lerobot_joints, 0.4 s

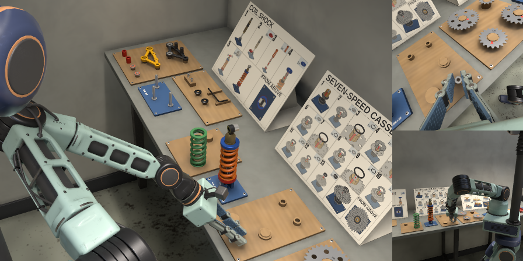R joints -66 73 -60 130 -110 -18 34, 425 -105 33, 20 -63 -75, -95 -30 0, 18. Torso joints 385. Base. Camera -369 -291 1053, 72 28 -64, 37 -93 1
{"j1.pos": -66.2, "j2.pos": 73.3, "j3.pos": -60.3, "j4.pos": 129.8, "j5.pos": -110.2, "j6.pos": -17.9, "j7.pos": 33.6, "grip.pos": 13, "t1.pos": 385.1, "forward.pos": 0.0, "left.pos": 0.0, "turn_left.pos": 0.0}

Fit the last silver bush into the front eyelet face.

{"j1.pos": -67.1, "j2.pos": 72.8, "j3.pos": -61.9, "j4.pos": 130.3, "j5.pos": -111.3, "j6.pos": -19.0, "j7.pos": 33.7, "grip.pos": 5, "t1.pos": 385.1, "forward.pos": 0.0, "left.pos": 0.0, "turn_left.pos": 0.0}
